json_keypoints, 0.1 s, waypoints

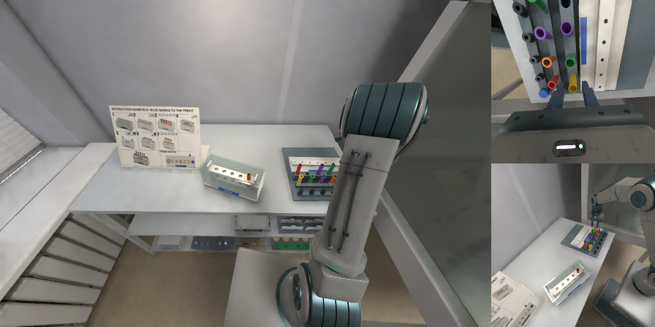R 545 -176 114, 0 0 -100, 98 18 -1, 34. Base. Camera 2 164 641, 66 12 -74, 17 -98 0
{"arm": {"points": [545.3, -175.3, 234.0, 518.3, -180.5, 114.1, 571.2, -171.1, 113.8]}, "base": [0.0, 0.0, 0.000]}

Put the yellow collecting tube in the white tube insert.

{"arm": {"points": [543.7, -175.9, 227.6, 517.6, -180.5, 107.6, 569.6, -171.4, 107.6]}, "base": [-0.1, 0.0, -0.001]}
